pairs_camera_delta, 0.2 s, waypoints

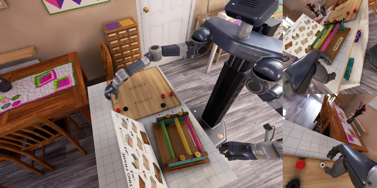R -211 30 1036, 10 64 76, -99 0 13, 31, tips 15 24 124, 24 70 125, 7 70 125, -10 40 66, -21 39 60. L 433 291 686, 10 64 76, 93 21 -30, 32, tips 15 -23 124, 24 -70 125, 6 -70 125, -10 -40 66, -21 -39 59. Base. Camera 1715, -10 -64 -76

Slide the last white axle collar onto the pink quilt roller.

R: position x=+2 y=+13 z=+15 rotation rx=-0.4 ry=+0.2 rz=+0.1 grip=+1 thumb thumb_x=+0 thumb_y=+0 thumb_z=+0 index index_x=+0 index_y=+0 index_z=-1 ring ring_x=+0 ring_y=+0 ring_z=+0 little little_x=+0 little_y=+1 little_z=-2 | L: position x=+0 y=+1 z=+0 rotation rx=+0.0 ry=+0.3 rz=+0.4 grip=-1 thumb thumb_x=+1 thumb_y=+0 thumb_z=+0 index index_x=+0 index_y=+1 index_z=+1 ring ring_x=+0 ring_y=+0 ring_z=+0 little little_x=+0 little_y=+0 little_z=-1 | base forward=+0 left=+1 turn_left=+0.0
